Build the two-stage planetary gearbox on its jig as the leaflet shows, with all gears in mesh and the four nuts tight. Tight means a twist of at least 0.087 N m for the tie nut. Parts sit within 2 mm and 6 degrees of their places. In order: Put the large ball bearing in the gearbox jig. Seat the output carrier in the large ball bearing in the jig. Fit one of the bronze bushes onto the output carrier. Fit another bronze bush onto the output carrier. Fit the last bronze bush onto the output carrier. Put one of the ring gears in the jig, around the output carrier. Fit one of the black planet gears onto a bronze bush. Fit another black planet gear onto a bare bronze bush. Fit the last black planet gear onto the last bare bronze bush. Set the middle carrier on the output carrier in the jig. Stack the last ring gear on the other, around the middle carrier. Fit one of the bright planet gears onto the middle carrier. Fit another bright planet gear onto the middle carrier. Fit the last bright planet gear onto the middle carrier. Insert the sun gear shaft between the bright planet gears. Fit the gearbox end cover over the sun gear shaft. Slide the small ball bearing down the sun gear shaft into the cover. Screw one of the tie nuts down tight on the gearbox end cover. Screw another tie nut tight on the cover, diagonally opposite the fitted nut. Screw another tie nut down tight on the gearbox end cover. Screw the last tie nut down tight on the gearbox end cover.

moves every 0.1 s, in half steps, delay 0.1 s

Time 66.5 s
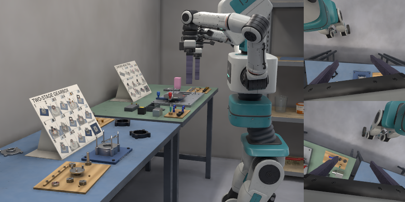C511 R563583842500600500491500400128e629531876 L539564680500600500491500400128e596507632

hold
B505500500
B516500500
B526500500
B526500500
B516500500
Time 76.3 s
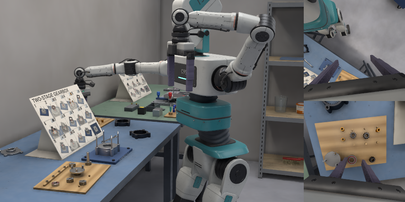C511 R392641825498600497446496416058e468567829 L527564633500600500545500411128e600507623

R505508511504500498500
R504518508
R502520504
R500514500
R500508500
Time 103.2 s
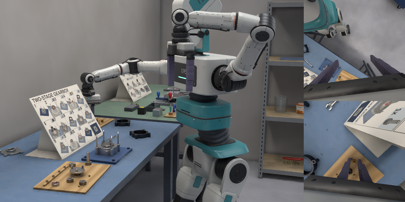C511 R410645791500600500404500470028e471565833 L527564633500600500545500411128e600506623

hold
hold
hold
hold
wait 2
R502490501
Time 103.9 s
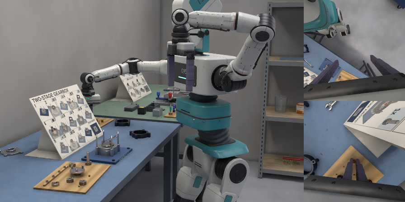C511 R410645791500600500405500470012e471565833 L527564633500600500545500411128e600506623

R502476501
R504456501
R514442500
R544438498
R571442494
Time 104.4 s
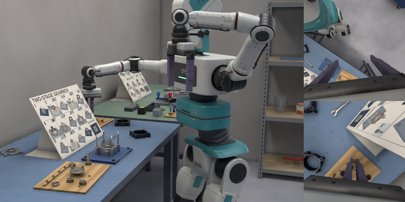C511 R415632791499600500404499470012e475562837 L527564633500600500545500411128e600506623

R578450472
R573460443
R558474419
R544484404
R534490398e456492447
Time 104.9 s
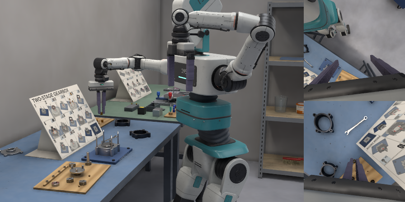C511 R432623774499600500404500470012e474561836 L527564633500600500545500411128e600506623

R527492396e451490439
R526492395e453490433
R526494395
R523494396
R523492396
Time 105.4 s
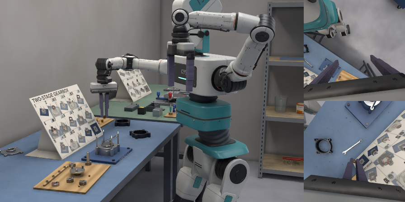C511 R438620745500600501404500470012e461558816 L527564633500600500545500411128e600507623

R525492397
R526494395
R525494397
R525494397
R525492397e493488405
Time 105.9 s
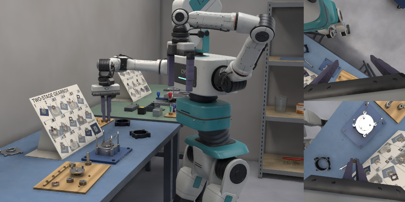C511 R445619717500600501404500470012e453557790 L527564633500600500545500411128e600507623

R525492397e500486405
R525492397
R524500401
R518526421
R511552447
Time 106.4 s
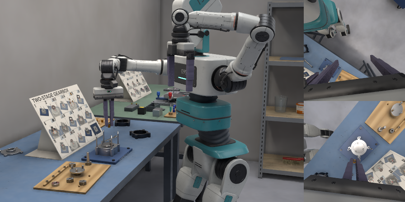C511 R451620690500600501404500470012e455556764 L527564633500600500545500411128e600507623

R504550476
R502536494
R500518500
hold
hold
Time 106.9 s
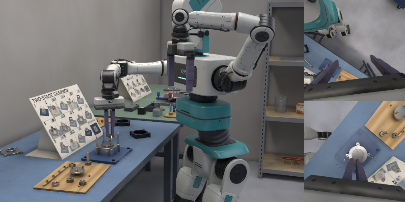C511 R452628687500600500404500470012e456560762 L527564633500600500545500411128e600507623

R499500502
hold
R499500502
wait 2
R500504500
R500506500
R498508499
R498508499
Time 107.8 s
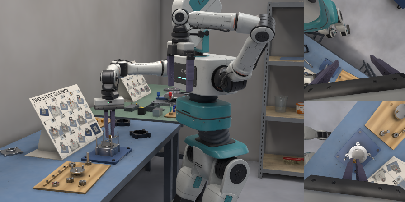C511 R451629687500600500404500470012e456561762 L527564633500600500545500411128e600507623

R500508500
R500508500
hold
hold
hold
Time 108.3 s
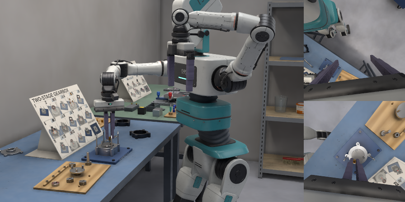C511 R451630687500600500405500470012e456561762 L527564633500600500545500411128e600507623

hold
R500506500
R500510500
R500512500
R500512500500500500510
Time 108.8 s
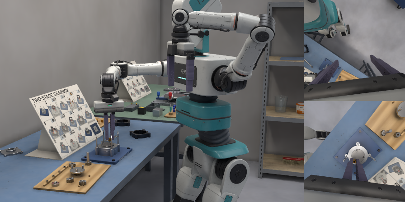C511 R451632687500600500404500470012e456562762 L527564633500600500545500411128e600507623

R500508500500500500507
hold
hold
hold
hold
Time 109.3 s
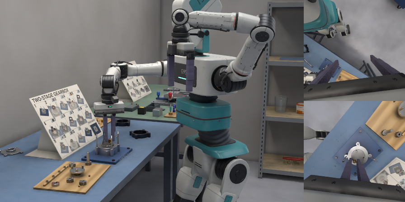C511 R451633687500600500404500470019e456563762 L527564633500600500545500411128e600507623

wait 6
R501488498
R500472500
R502448501
R500428507
R494422527
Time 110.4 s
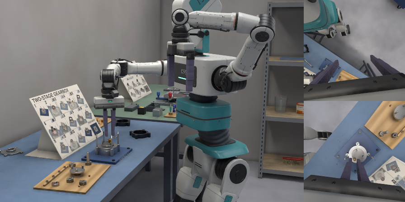C511 R451625687500600500404500470019e456560762 L527564633500600500545500411128e600507623

R489432553500498500509
R483464577
R480494592
R479512598501498498500
R479518598
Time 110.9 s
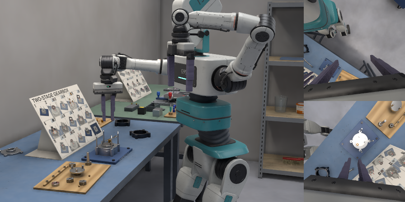C511 R448614706499600499405499469028e454554778 L527564633500600500545500411128e600507623

R480518599503498499500
R480518599
R479518598501498498500
R479518598e524508587
R480518597e529506584
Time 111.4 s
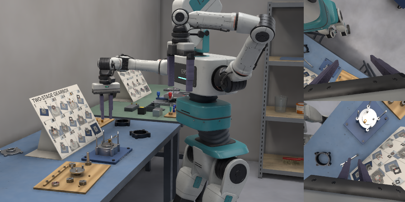C511 R442619733500600499405500467028e456558804 L527564633500600500545500411128e600507623

R480518597502498501500e533506577
R480518597
R479516598500498500500
R479518598501498498500
R479518598
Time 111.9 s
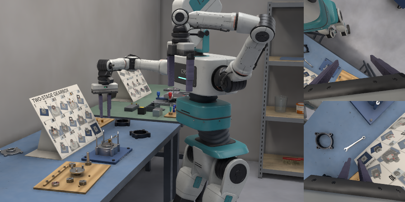C511 R436624763500600499406499466028e470561831 L527564633500600500545500411128e600507623

R480518597
R479516598502498501500
R479518598
R479518598500498500500
R480516597500498500500
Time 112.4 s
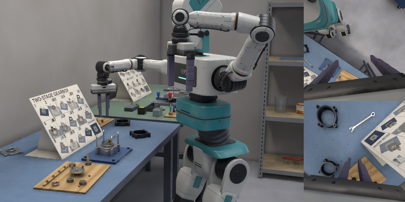C511 R431629787500600500407500464028e481562842 L527564633500600500545500411128e600507623

R480516597
R479518598502498501500
R478518596
R481518588
R484520576500498500500
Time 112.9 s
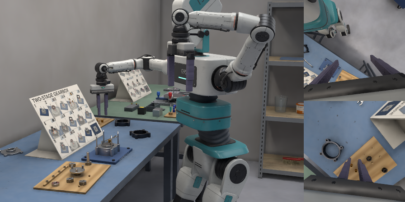C511 R426634814500600499407500463028e492562850 L527564633500600500545500411128e600507623

R491524547
R496524517502500501500
R499516502
hold
R500500500
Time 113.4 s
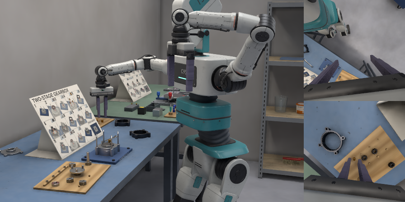C511 R424639823500600500407500462028e494562851 L527564633500600500545500411128e600507623

hold
R500500500
R500504500500496500500
R500510500500492500500
R500518500500490500500
R498522499500488500500
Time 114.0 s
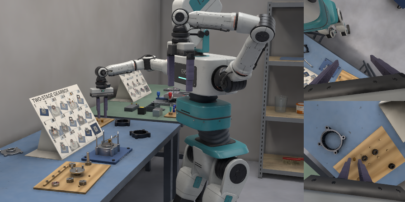C511 R424641823500600500409500458028e493562851 L527564633500600500545500411128e600507623

R498520499500492500500
R501516498
hold
R500502500
hold
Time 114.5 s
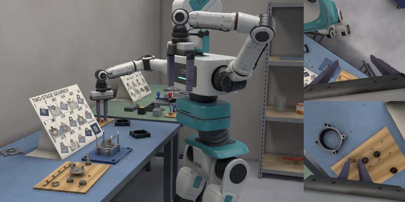C511 R424644823500600500411500454028e493563851 L527564633500600500545500411128e600507623

R500500500500500500472
hold
hold
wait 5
R500492500
R500478500
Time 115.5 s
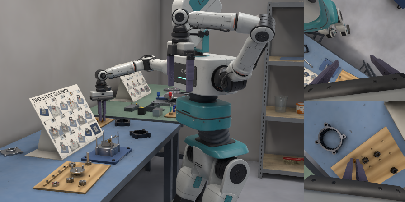C511 R424644823500600500411500454011e493563851 L527564633500600500545500411128e600507623

R501460498
R501446491
R505440467500494500500
R509442439501486498500
R512458417501480498500
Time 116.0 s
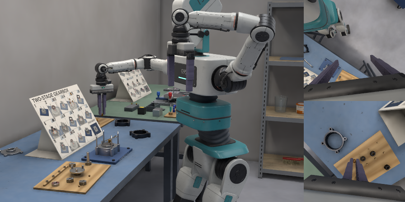C511 R425631818499600500413499452011e492562850 L527564633500600500545500411128e600507623

R515478404500480500500
R515488400498480499500
R515488400498478499500e454494468 Le500500500
R514488399498478499500
R514486399500478500500
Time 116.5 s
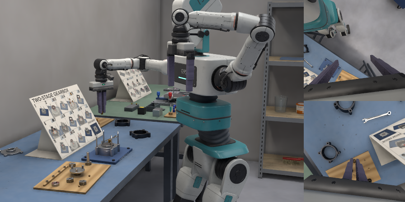C511 R428626794500600500423500437011e484562845 L527564633500600500545500411128e600507623

R516490398500480500500
R515488400500480500500
R515486400498478499500
R515486400498478499500
R515488400498478499500e455488430
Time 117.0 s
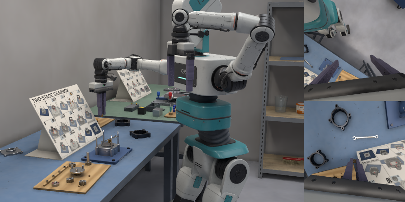C511 R432622766500600500437500422011e469561831 L527564633500600500545500411128e600506623

R514488399499478502500
R514486399499480502500
R515486400498480499500
R515488400498478499500
R516488398499478502500
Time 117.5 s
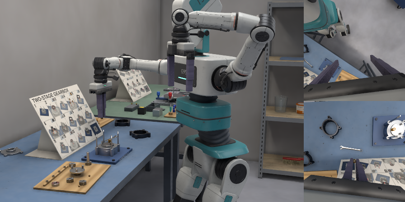C511 R436618735500600500456501410011e456558804 L527564633500600500545500411128e600507623

R516488398499480502500
R514486399499480502500
R514486399497478501500
R515488400497478501500e503486408
R515488400499478502500
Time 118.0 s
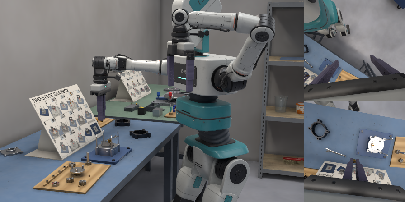C511 R440615707500600500475500403011e453555778 L527564633500600500545500411128e600507623

R514488402499478502500
R513502403499480502500
R512522412499480502500
R508550441
R503568473497496501500
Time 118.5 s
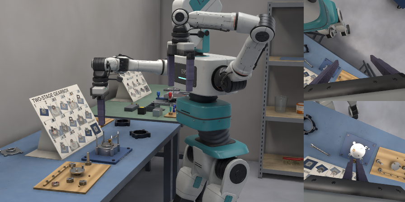C511 R443615683500600501493501400011e458555756 L527564633500600500545500411128e600507623

R499560494
R497538501
R500518500
hold
hold
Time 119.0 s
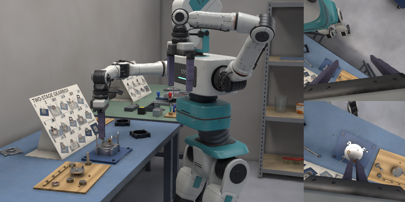C511 R444628680500600500495500400011e459561754 L527564633500600500545500411128e600507623

hold
R498502499
R498506499
R500510500
R500510500
R500508500
